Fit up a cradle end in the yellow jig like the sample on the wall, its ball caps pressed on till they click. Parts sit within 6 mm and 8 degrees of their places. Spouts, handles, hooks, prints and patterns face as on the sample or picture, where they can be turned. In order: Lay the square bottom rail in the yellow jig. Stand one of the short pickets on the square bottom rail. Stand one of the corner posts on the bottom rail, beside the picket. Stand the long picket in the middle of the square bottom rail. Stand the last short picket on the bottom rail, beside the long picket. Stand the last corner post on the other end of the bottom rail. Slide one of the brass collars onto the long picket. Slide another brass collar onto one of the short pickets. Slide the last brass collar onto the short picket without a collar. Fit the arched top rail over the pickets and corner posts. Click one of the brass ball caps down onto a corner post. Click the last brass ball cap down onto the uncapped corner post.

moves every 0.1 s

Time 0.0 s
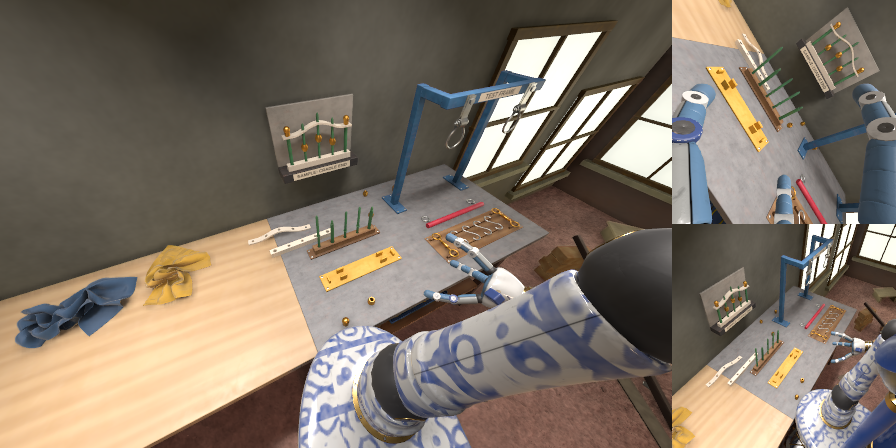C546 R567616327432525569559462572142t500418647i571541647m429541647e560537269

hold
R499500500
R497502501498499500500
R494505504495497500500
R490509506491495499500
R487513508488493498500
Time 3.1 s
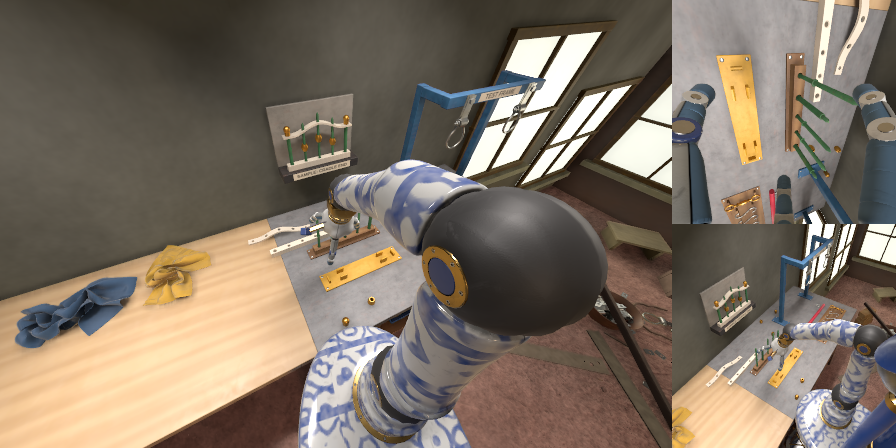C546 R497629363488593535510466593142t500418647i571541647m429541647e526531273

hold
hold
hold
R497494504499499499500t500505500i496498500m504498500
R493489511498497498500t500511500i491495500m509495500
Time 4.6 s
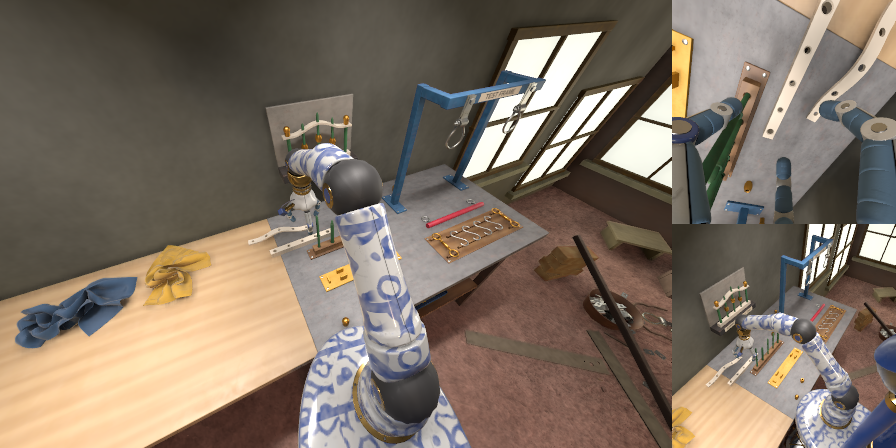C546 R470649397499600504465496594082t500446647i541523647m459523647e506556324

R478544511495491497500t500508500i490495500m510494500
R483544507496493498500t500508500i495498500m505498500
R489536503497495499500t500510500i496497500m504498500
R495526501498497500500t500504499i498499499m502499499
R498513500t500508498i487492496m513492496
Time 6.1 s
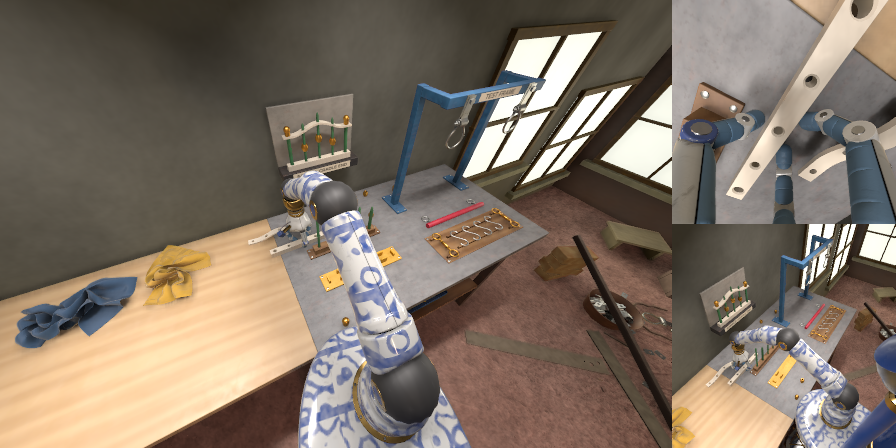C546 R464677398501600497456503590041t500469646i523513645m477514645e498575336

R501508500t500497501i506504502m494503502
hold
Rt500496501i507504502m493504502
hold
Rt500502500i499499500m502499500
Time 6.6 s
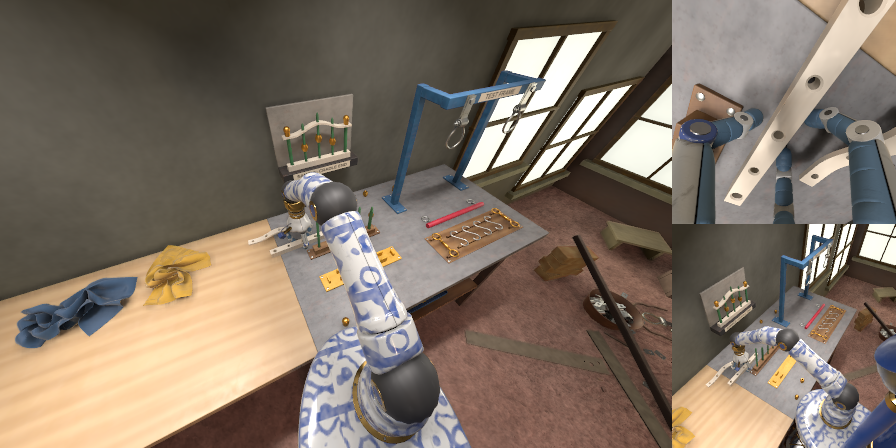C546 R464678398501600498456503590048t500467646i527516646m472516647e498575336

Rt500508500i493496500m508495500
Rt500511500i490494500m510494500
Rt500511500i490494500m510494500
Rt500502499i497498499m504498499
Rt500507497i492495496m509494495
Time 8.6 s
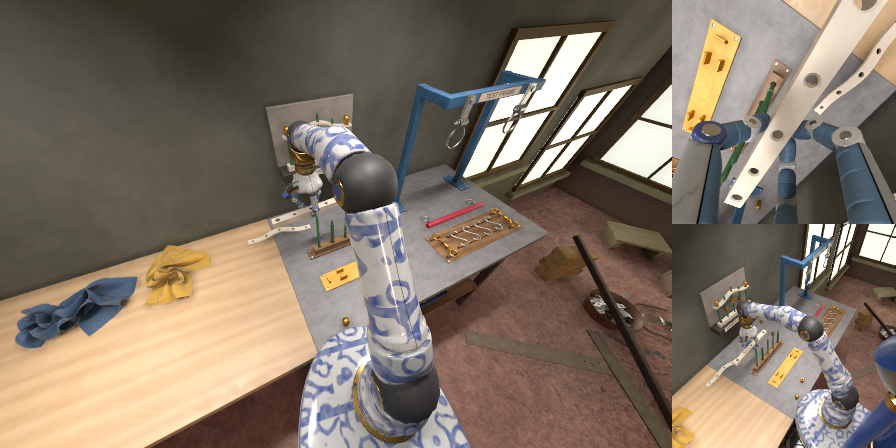C546 R480626390501600498456502590019t500476646i510510643m490510643e510550319

R548491479
R549508479
R546523480
R542531481
R538536481t500517493i493489494m508488494
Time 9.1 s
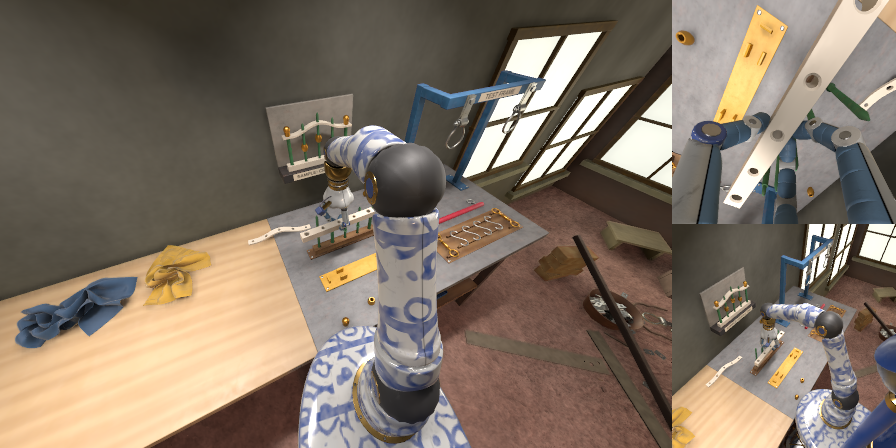C546 R503635380501600498457502590019t500476646i510510643m490510643e520541308

R536539482
R533541482
R531543483
R527542484
R524542485t500518492i494489494m506488493
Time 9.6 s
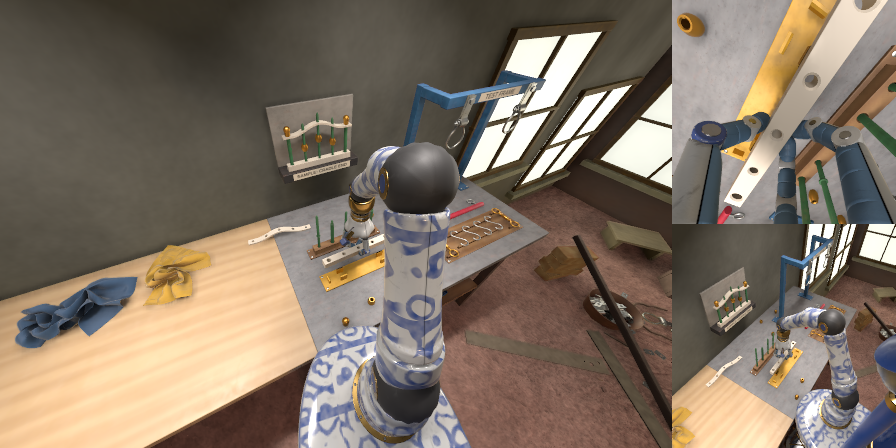C546 R519658371501600498457502590019t500476646i510510643m491510643e525542310

R517534488
R511525492
R505512496
hold
hold
Rm506487494
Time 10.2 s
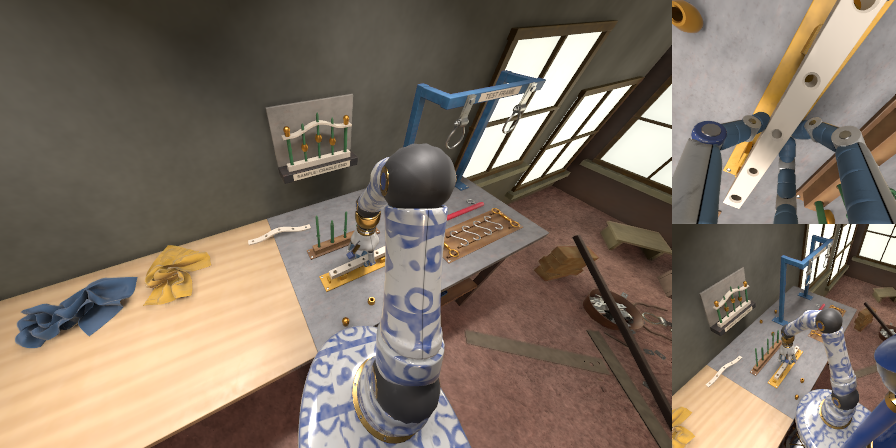C546 R523667368501600498457502590019t500475646i510509643m490510643e526544314

hold
hold
R500505502500502500500
R500512504500503500500i495489495m505487494
R500515503
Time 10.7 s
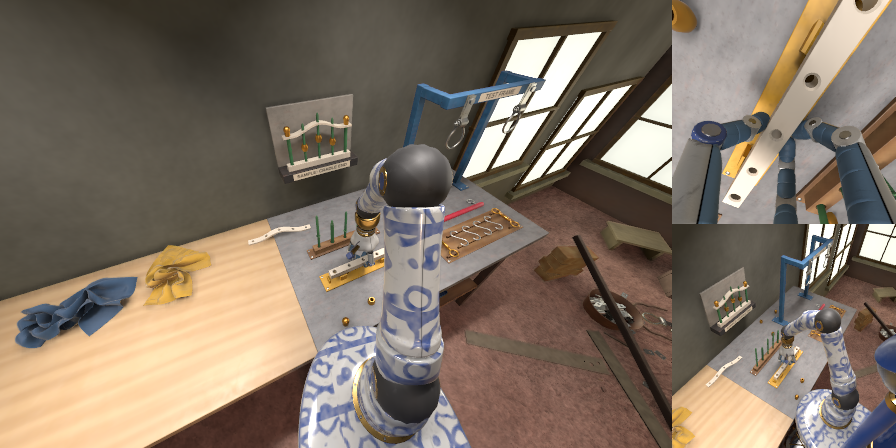C546 R523670369501600498459503591019t500475647i510509643m490510643e526546316

R500514501
R500513500
R500512500
R500507500
hold
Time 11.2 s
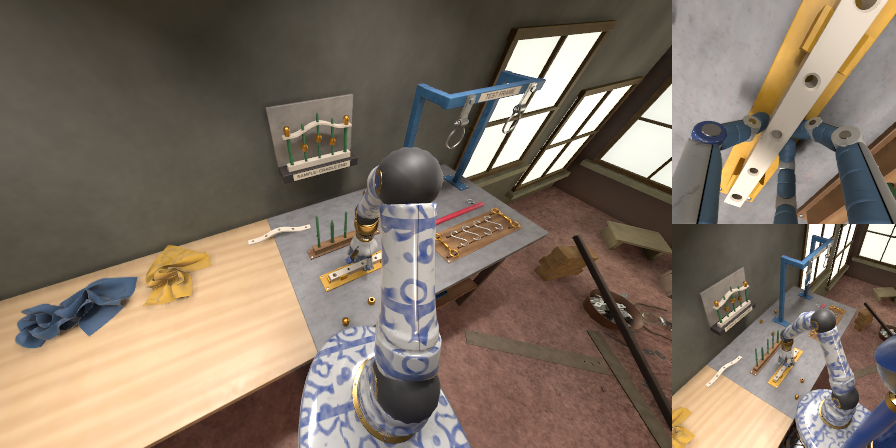C546 R523676369501600497459503591019t500475646i510509643m490510643e526549321

hold
R500501500500500501500t500514494i496494497m506493496
Rt500505498i499497499m501496499
Rt500499500i501500500m499500500
Rt500498500i501500500m499500500
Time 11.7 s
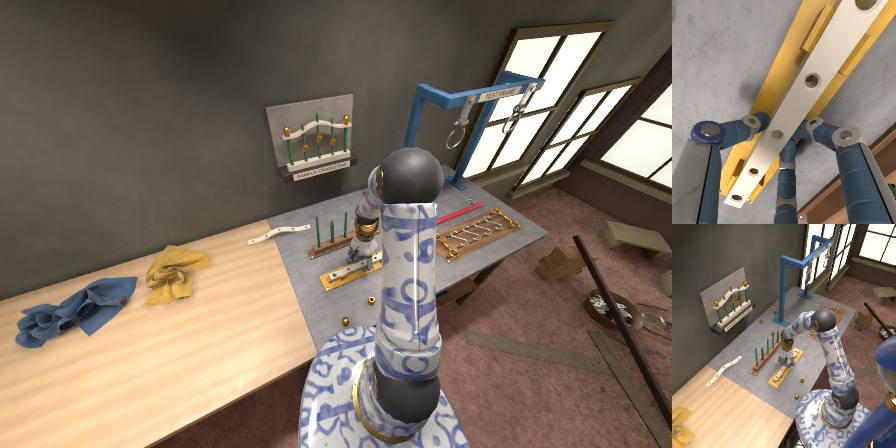C546 R523676370500600497459503591021t500475646i510510643m490511643e526549321

Rt500498500i502500500m498500500
Rt500498500i502501500m498501500
Rt500495500i508503501m492503501
Rt500494500i513505502m487504502
Rt500494500i512504503m488503503
Rt500496500
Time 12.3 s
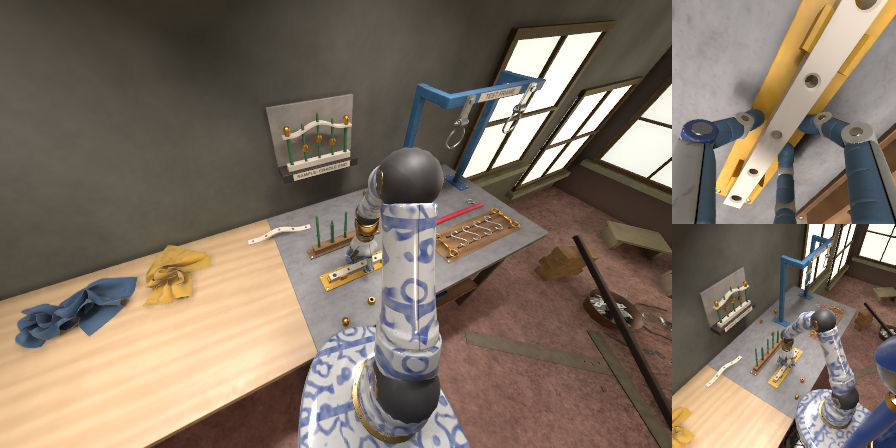C546 R523676369500600497459503591040t500468646i521514645m479514645e526549321

R500498500t500501501i501499502m499499502
R500491500t500509500i499498501m501498501
R500481500t500512500i497497501m503498501
R498467503t500511500i496497500m504497500
R495457509t500500499i496497500m504497500
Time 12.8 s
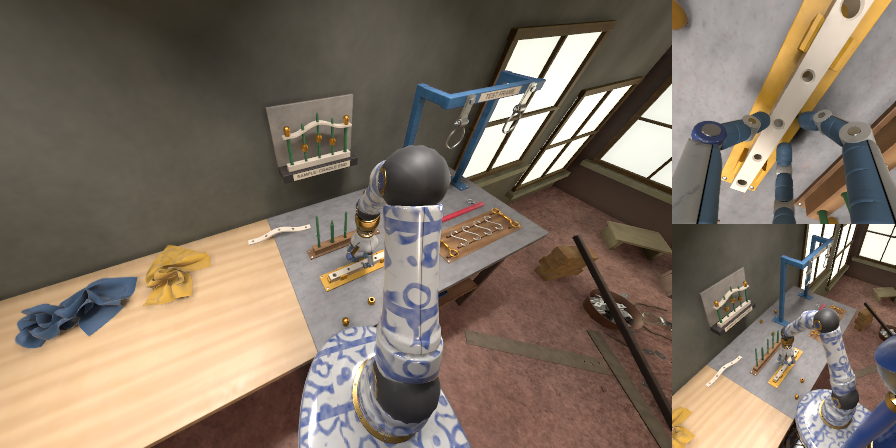C546 R523669370500600498459502591032t500477647i521512647m479512647e526546316

R491452517t500503499i496498499m504498499
R488454523501499500500t500509496i489493495m511493495
R486457529t500501500i498499499m502499499
R483460533t500505498i492495496m508495496
R481463537501499500500t500497503i504502503m496503503
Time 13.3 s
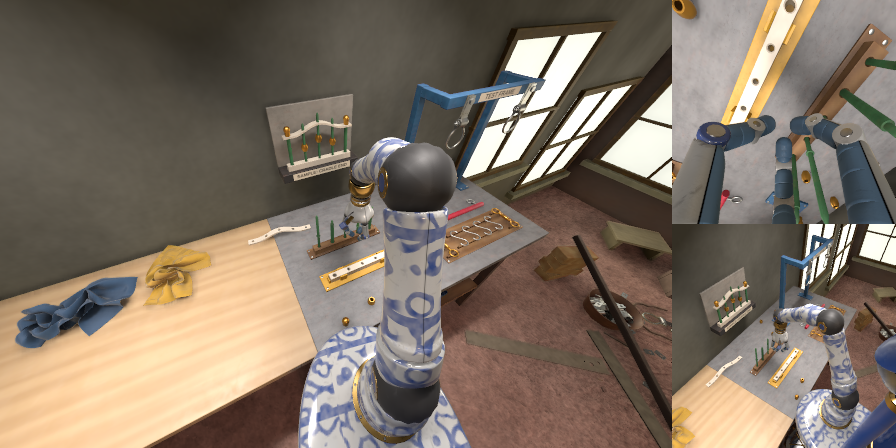C546 R517645382500600499458501591018t500481645i514508644m486508644e525543312

R481469538t500502500i498499500m502499500
R482477535t500507498i493496497m507496497
R484489530t500499500i503502501m497502501
R490506519501499500500
R495520510
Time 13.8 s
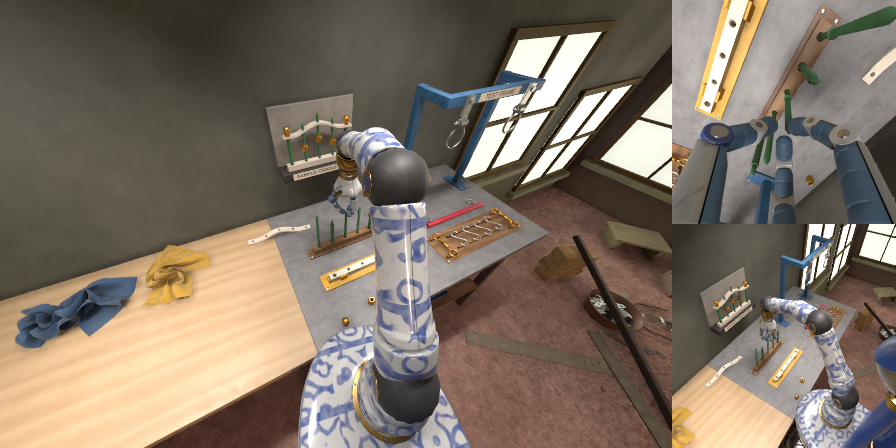C546 R509637398500600499457501590017t500482645i514508645m487508645e521550321

R499525503m496502502
R500523501t500499501
R501513500
hold
hold
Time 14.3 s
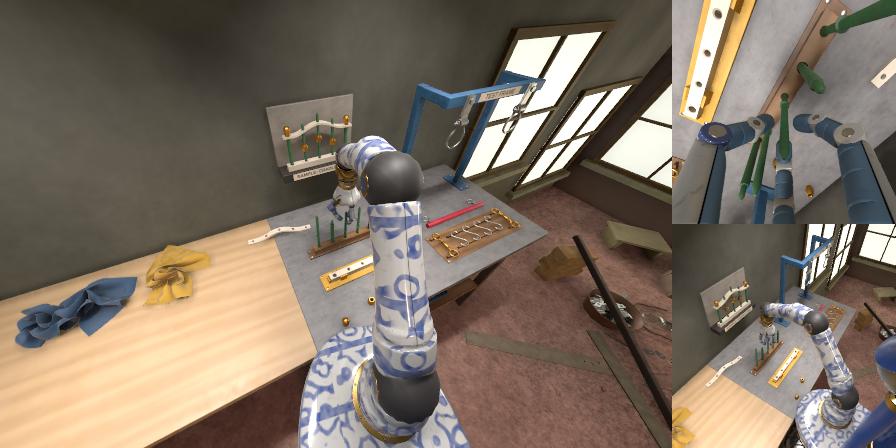C546 R509646399500600500457500590024t500480647i517510646m483510647e521552324

hold
Rt500506500i497498501m505497500
hold
Rt500506500i496498500
Rt500506500i495497500m505497500
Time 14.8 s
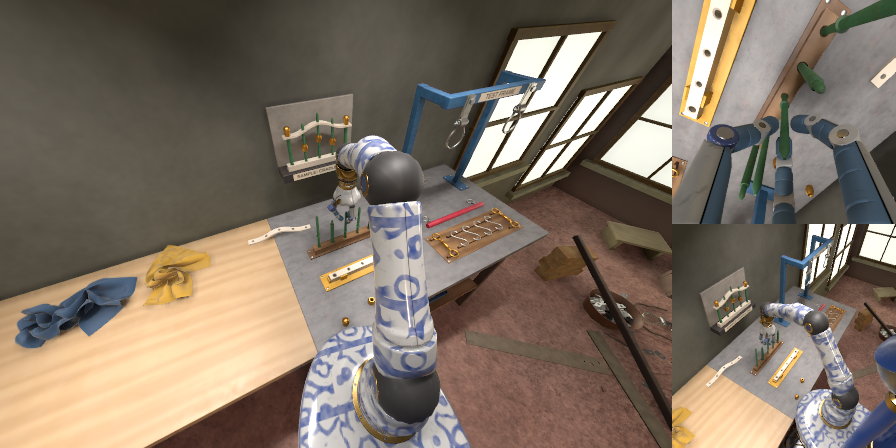C546 R509646399500600500457500590014t500486647i514508647m487507647e521552324

Rt500505500i495497500m505497500
Rt500506500i495497500m505497500
Rt500506500i495497500m505497500
Rt500503499i496498498m504498498
R500501500t500503497i494497496m506497496
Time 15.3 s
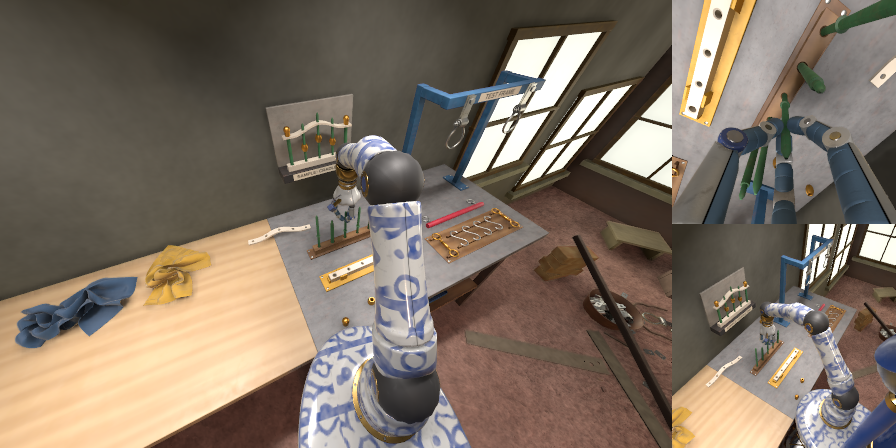C546 R509645399500600500457500590006t500490648i511506648m491506648e521552324

hold
R500497500i495497497m505497497
R500490500
R500483499
R500480499
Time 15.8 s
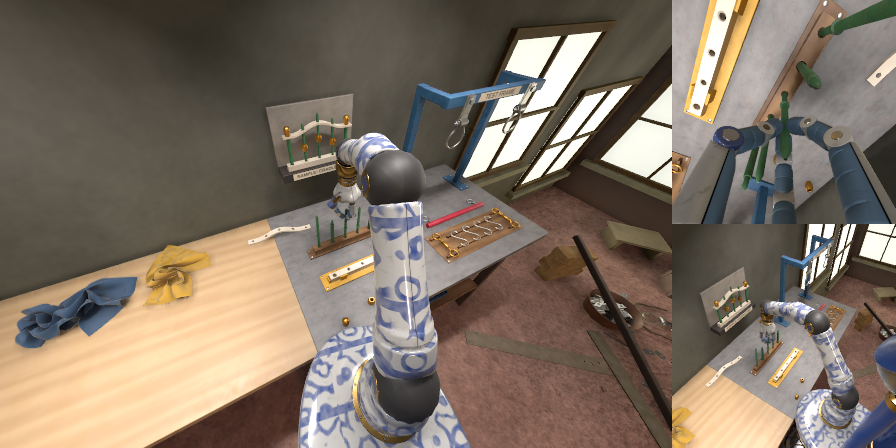C546 R509641399500600500457500590006t500490646i510506647m491505647e521551323

R502480493
R505483484
R505486472
R503489461
R500492453
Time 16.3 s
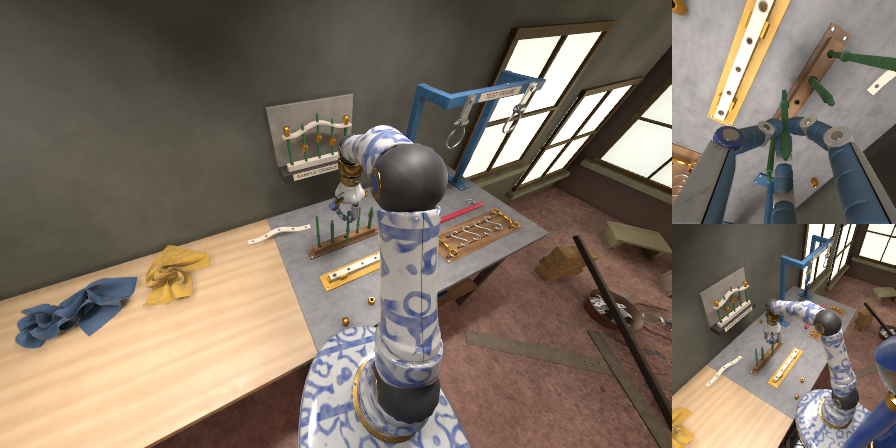C546 R510634386500600501457499590006t500490646i510506647m491505647e523543312

R497496449
R497500451
R501504456
R504507464
R505509475
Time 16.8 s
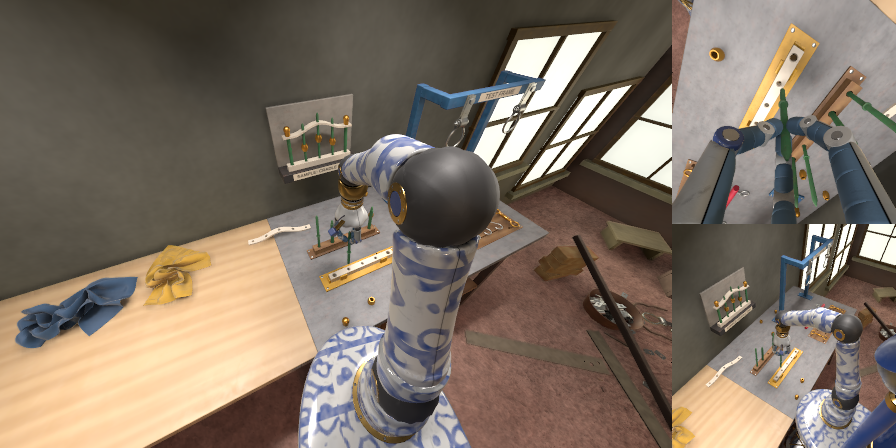C546 R510636364500600501457499590006t500490646i510506647m491505647e524535293

R504510486
R502509494
R501507498
R500503500
hold
